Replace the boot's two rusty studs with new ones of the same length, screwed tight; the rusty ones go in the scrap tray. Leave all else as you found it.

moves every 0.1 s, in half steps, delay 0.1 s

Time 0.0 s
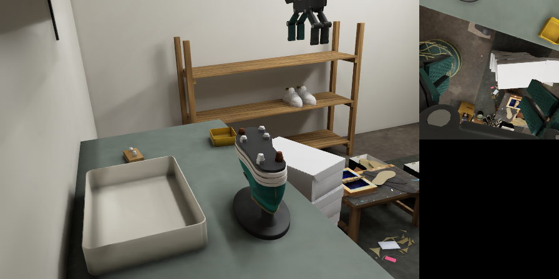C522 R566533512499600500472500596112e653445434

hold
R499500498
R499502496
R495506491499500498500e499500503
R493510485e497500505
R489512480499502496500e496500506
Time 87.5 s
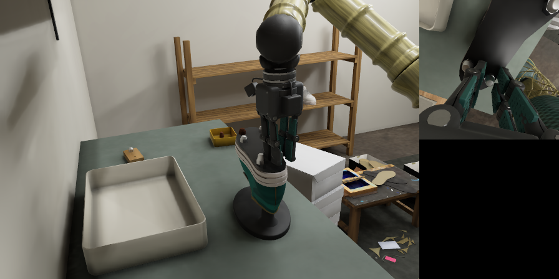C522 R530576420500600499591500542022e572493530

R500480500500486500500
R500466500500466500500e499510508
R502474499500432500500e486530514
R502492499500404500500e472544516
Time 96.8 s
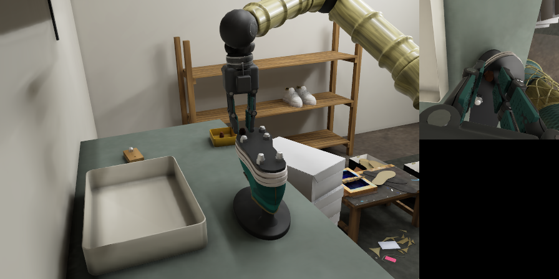C522 R514575463500600500600500510026e592503553

R502504499
hold
R499500498
R499500498500500500475
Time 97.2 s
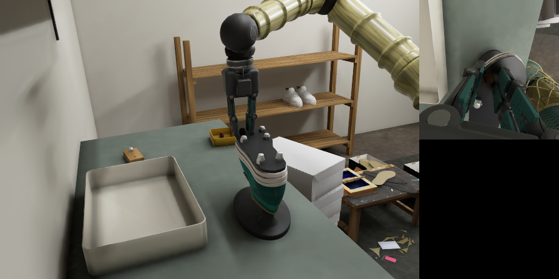C522 R514576463500600500600500510026e592504554

hold
hold
hold
hold
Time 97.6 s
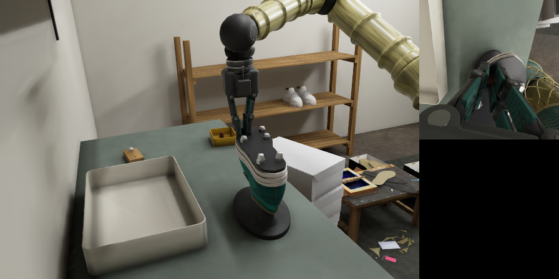C522 R514577463500600500600500510012e592504554

hold
R502498499500478500500
R502498499500454500500e495516507
R502498499500426500500
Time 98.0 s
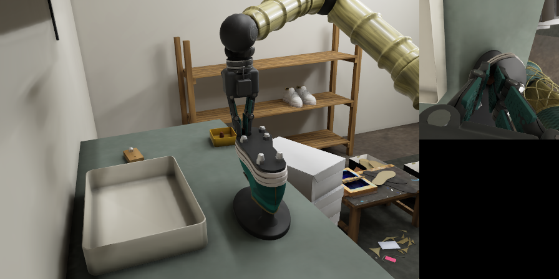C522 R514577463500600500599500516011e592504554

R500498500499404498500e487532513
R500498500500394497500e483536514
R502496499500394500500
R502496499500394500500e488530510
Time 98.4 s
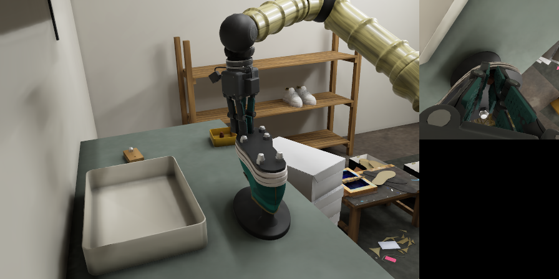C522 R514577463500600500569500573011e589511556

R502496499499396498500
R500496500500394497500e486530509
R502496499500394500500
R502496499499396498500e488526507
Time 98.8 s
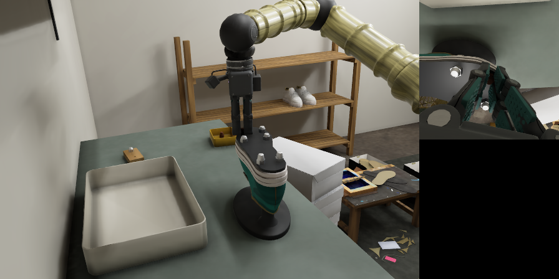C522 R514577464500600500496500600011e587517559

R502496499500396497500
R502496499500394497500e488524505
R502496499499392498500
R500496500499394498500e490522503
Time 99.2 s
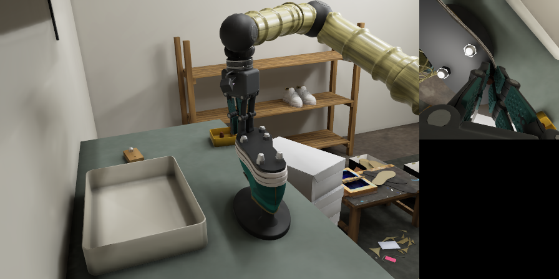C522 R514576464500600500426500567011e585522560

R502496499500394500500e487524503
R502496499502394499500
R502496499500394497500e488522502
R502496499500396497500
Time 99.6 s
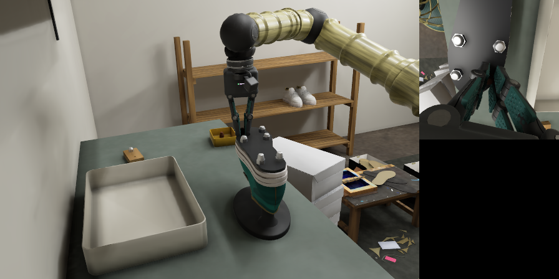C522 R514576464500600500400500493011e583527562

R502496499499394498500e491520502
R502496499499394498500
R502496499499396498500e490520500
R502496499502394499500
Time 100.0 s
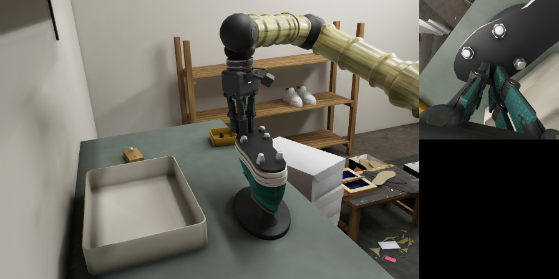C522 R514576464500600500435500424011e581532562

R502496499500394500500e490520500
R499496498499394498500
R499496498500394497500e489518499
R500496497502394499500
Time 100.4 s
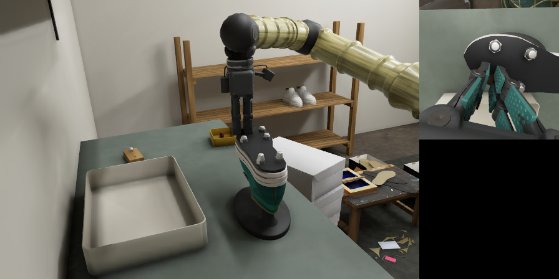C522 R514576464500600500508500400011e579536563

R502496499500398500500e492518499
R500496500499430498500
R500496500500472497500
hold
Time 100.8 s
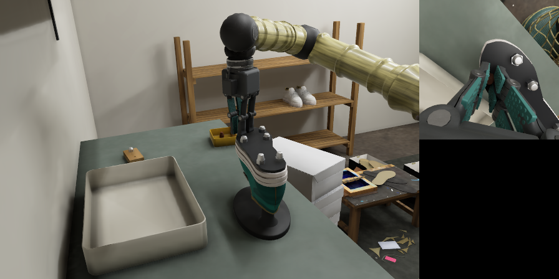C522 R514576464500600499570500428011e578540563

hold
R500496497500500500514
hold
hold
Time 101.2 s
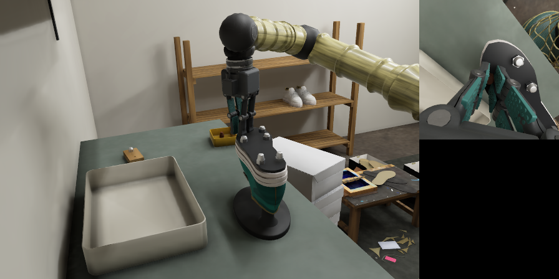C522 R514576464500600500571500430016e578540563

R500500500
R500500500500516500500
R500500500501556502500e502494499
R502500499501590502500
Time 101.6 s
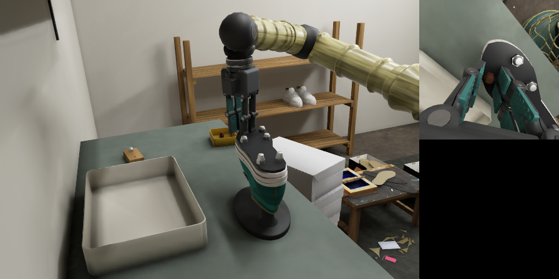C522 R514576464500600500568500427025e578540563

R502500499500602500500
R502498499500602500500e506482498
R502500499500604500500
R499500498501602502500e506484498
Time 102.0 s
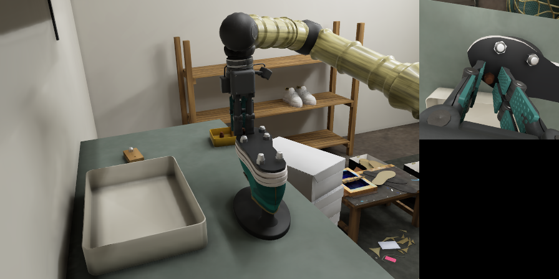C522 R514576464500600500503500400025e579536563

R500500500501604502500
R500498500501604502500
R502498499500604500500e507480496
R500498497500604500500
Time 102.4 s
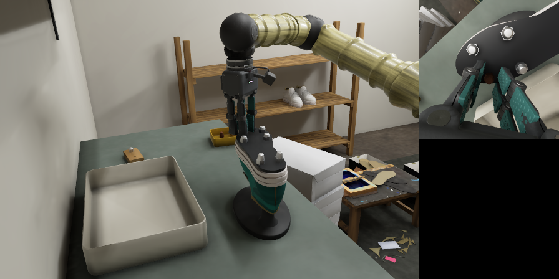C522 R514576464500600500432500427025e581531562

R499500498501602502500e505484496
R500500500501602502500
R502500499500604500500
R502498499500604500500e509478495
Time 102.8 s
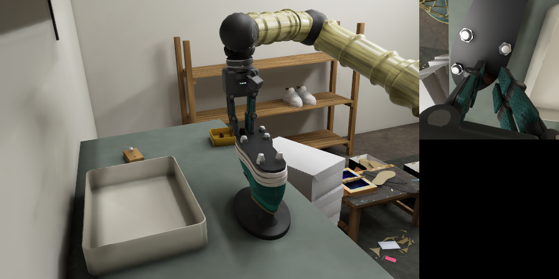C522 R514576464500600500400500495025e583528562

R500498497501604502500
R499500498501604502500e508478494
R500498500501602502500
R500500500500602500500e509478495
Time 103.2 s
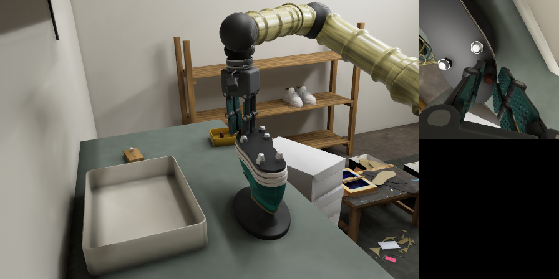C522 R514576463500600500426500567025e585522560

R502500499500602500500
R502500499501604502500e509476492
R502498499501604502500
R500498500500604500500e509476492
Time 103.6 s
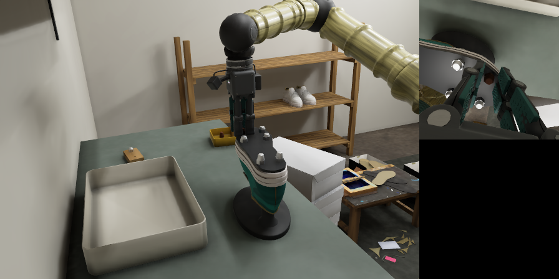C522 R514576464500600500494500600025e587517559

R499500498500604500500
R499500498501604502500e511472488
R502498499501604502500
R502498499501596502500e511472488
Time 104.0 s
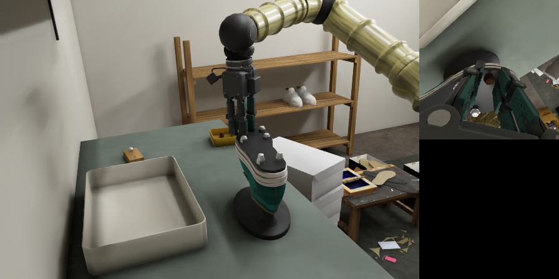C522 R514576464500600500567500575025e589511557

R500498500501580502484
R500502500500546500500
hold
hold
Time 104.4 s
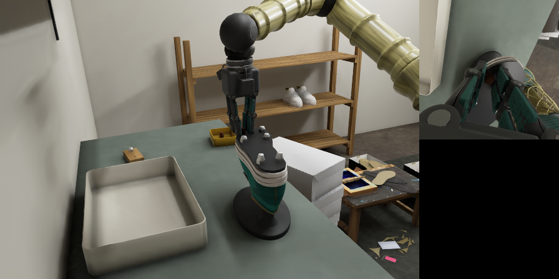C522 R514576464500600500596500527012e591505554

R502500499500490500500
R502500499500456500500e494518508
R502500499500420500500
R502500499499400498500e486534514
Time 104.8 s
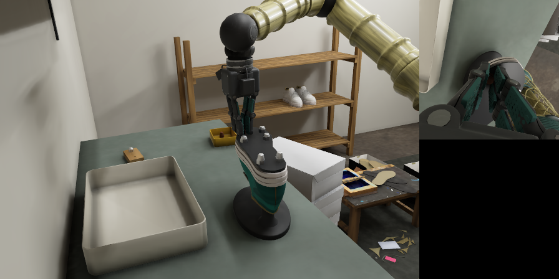C522 R514576464500600500592500539012e591507555

R502500499499394498500
R502500499499394498500e486534511
R502500499499394498500
R502500499499396498500e486532509
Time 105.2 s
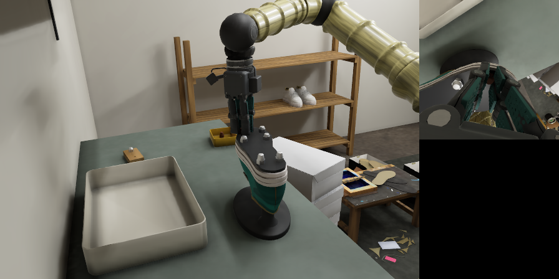C522 R514576464500600500539500592012e588513558

R502500499500398500500
R502500499499396498500e488528507
R502500499500396497500
R502500499499398498500e488528507
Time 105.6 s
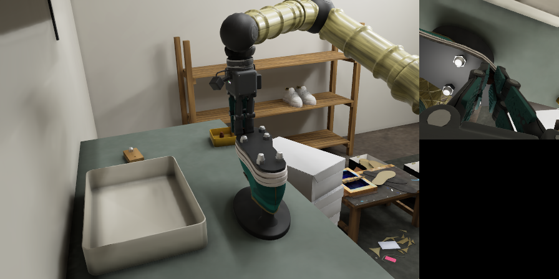C522 R514576464500600500462500593012e586519560

R502500499499396498500
R500500500499396498500e489526506
R502500499499398498500
R502500499499398498500e491524505
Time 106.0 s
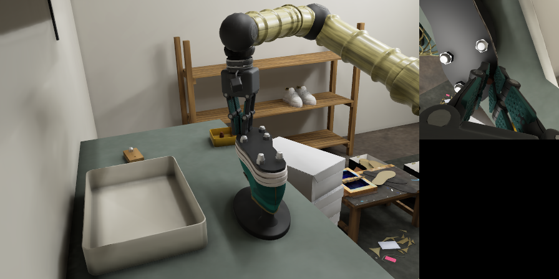C522 R514576464500600500408500539012e584525561

R502500499500396500500
R502500499500396500500e490524503
R499500498499398498500
R499500498499396498500e490526503
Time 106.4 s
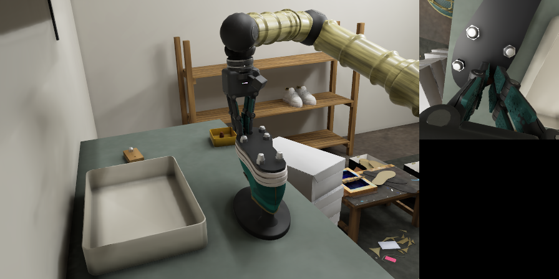C522 R514576464500600500407500464012e582529562

R502500499499396498500
R502500499499398498500
R502500499500398500500e491520502
R500500497500396500500
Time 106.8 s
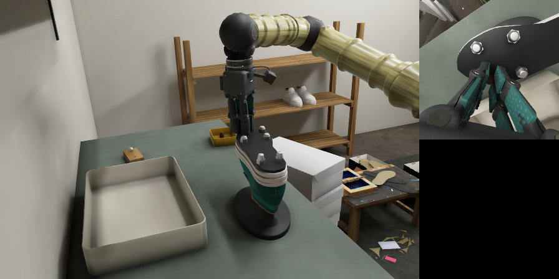C522 R514576464500600500459500409012e580533563

R499500498500396497500e488524502
R499500498500398497500
R500500500499398498500
R500500500499406498500e494518502
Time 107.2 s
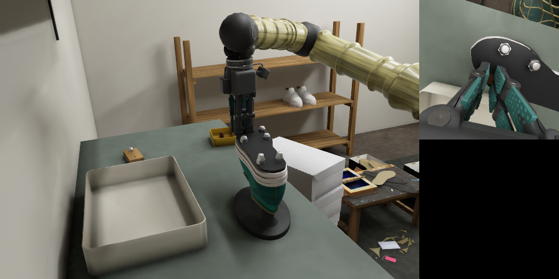C522 R514576464500600500534500406012e578538563

R502500499500444500500
R500500497500480500500
hold
hold
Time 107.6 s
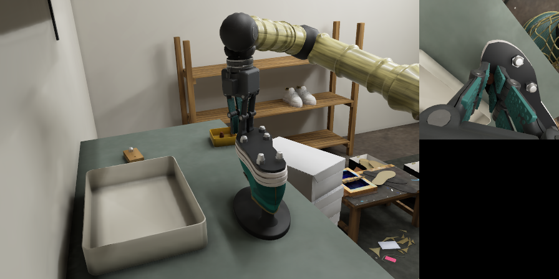C522 R514576464500600500572500430012e577540563

R500500500500502500513
hold
hold
R500500497
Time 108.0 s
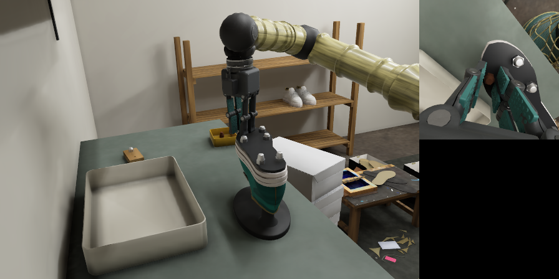C522 R514576464500600500571500430025e577540563

R500500497500510500500
R502500499500546500500
R500498500500584500500e506490501
R500498500500600500500
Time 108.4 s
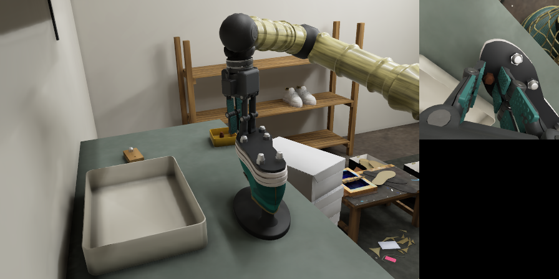C522 R514576463500600500560500420025e578539563

R499500498501604502500
R502500499501602502500e507484499
R502498499501604502500
R500500500500604500500
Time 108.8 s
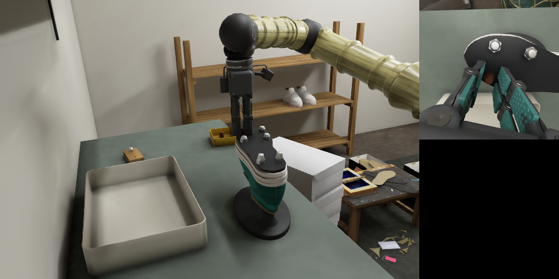C522 R514576463500600500488500401025e579536563

R500500497501602502500e507482499
R500500497501602502500
R500500500501604502500e509482498
R500498500501604502500
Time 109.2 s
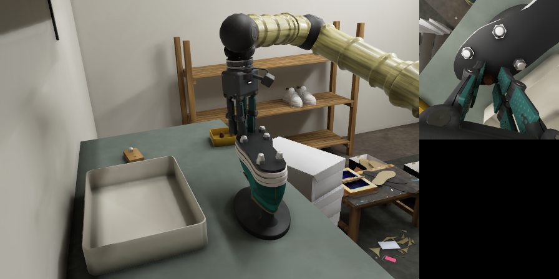C522 R514577463500600500422500438025e581531562

R502498499500604500500e507480496
R500498497500602500500
R499500498501602502500e507480496
R500500500501604502500
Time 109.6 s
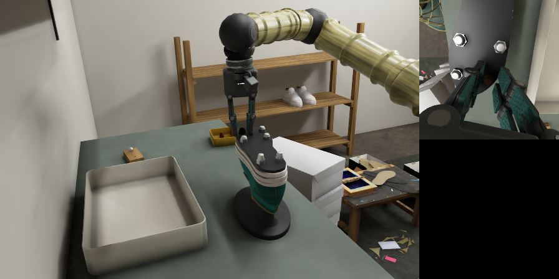C522 R514576463501600500401501511025e583527561

R502500499501604502500e510478497
R502498499501604502500
R500500500501602502500e509480495
R500500500500602500500
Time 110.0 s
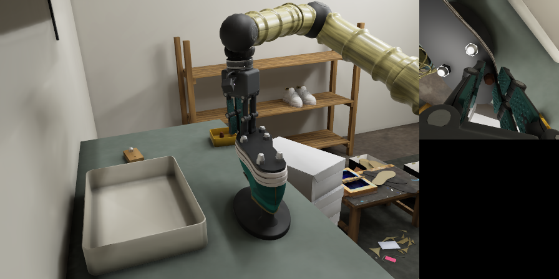C522 R514577464500600500437500578025e585521560

R502500499500602500500e509476492
R500498497501602502500
R500498497501604502500e511474491
R500498500501604502500
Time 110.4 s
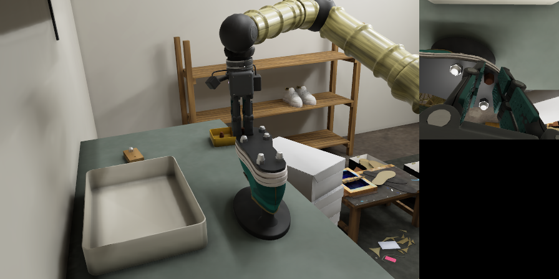C522 R514577464500600500510500600025e587516558

R500500500501606502500e511474491
R500500500501604502500
R500500497500598500500e512472490
R502498499500586500485
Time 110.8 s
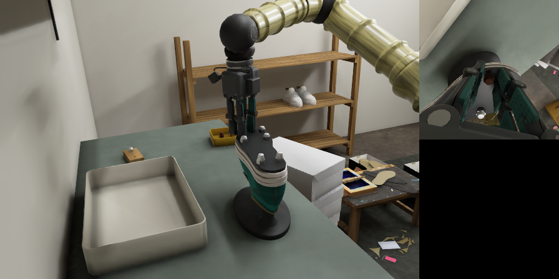C522 R514577464500600500577500563025e590510556

R500498500501554502500
Re501498502
R502498499500502500500
R502498499499496498500
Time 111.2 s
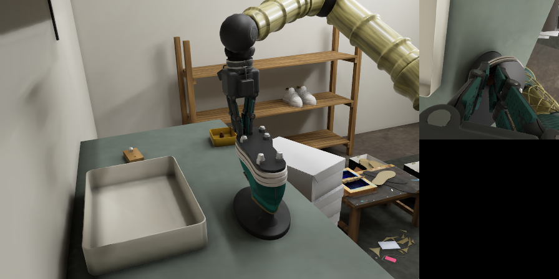C522 R514577464500600501596500527012e591506554

R502498499500464500497
R502498499500426500500e492524509
R502498499499402498500
R502498499499394498500e487532513
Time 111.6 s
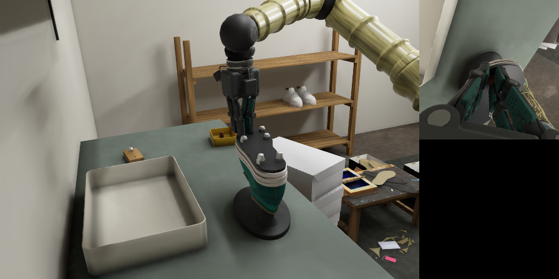C522 R514577464500600501586500551012e590509556

R500498497499394498500
R500500497499396498500e486532511
R500500497499396498500
R502500499499396498500e489528509
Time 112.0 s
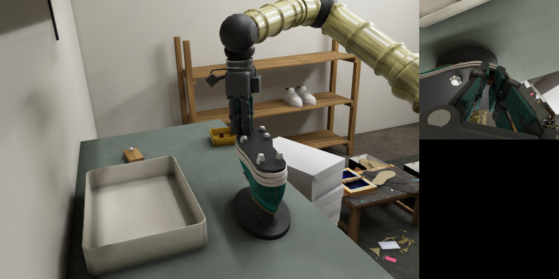C522 R514577464500600500524500597012e587515558

R502500499499396498500
R502500499499396498500e488528507
R500500497499396498500
R500500497499398498500e489526506
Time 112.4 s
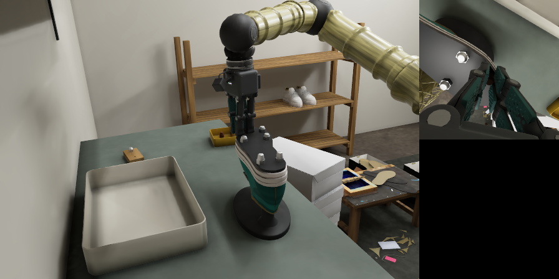C522 R514577464500600500448500586012e585521560

R500500497499398498500
R499500498499396498500e489528506
R500500497499396498500
R499500498499398498500e491524505
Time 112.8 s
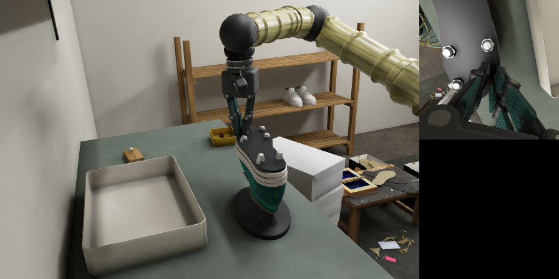C522 R514577464500600500403500525012e583526561

R500500497499396498500
R500500497499396498500e491522505
R500500497499396498500
R500500497499398498500e493520504
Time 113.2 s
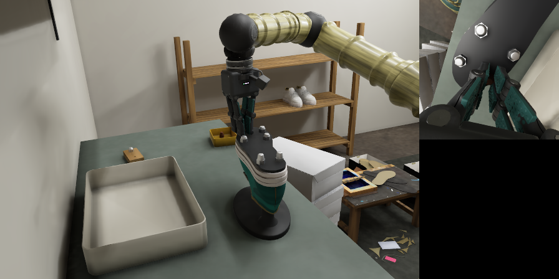C522 R514577464500600500414500449012e581531562

R500500497500396500500
R499500498499396498500e491526505
R499500498499398498500
R499500498499398498500
